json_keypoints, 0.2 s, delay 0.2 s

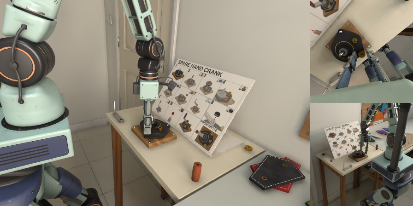R 360 11 70, 1 0 -100, -39 -92 0, 35. Base. Camera 88 -520 416, 45 80 -39, 88 -47 5
{"arm": {"points": [359.1, 11.1, 190.3, 370.6, 36.1, 70.2, 349.0, -14.7, 70.3]}, "base": [0.0, 0.0, 0.000]}

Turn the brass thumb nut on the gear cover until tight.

{"arm": {"points": [358.3, 10.3, 190.3, 362.5, 26.7, 70.2, 355.6, -6.8, 70.3]}, "base": [-0.2, 0.0, 0.000]}
